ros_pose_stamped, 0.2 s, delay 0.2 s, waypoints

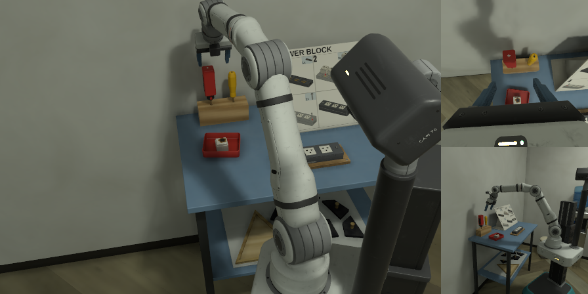R 419 -571 298, 16 -39 -90, -92 -39 0, 80. Base. Camera 37 671 958, 23 -75 -62, -97 -25 -6
pose: {position: {x: 0.4188, y: -0.5707, z: 0.2985}, orientation: {x: 0.813, y: -0.540, z: 0.181, w: 0.122}}
gripper: {position: 0.0799}
base: {forward: 0.0000, left: 0.0000, turn_left: 0.000}

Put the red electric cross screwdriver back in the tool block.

finished: true
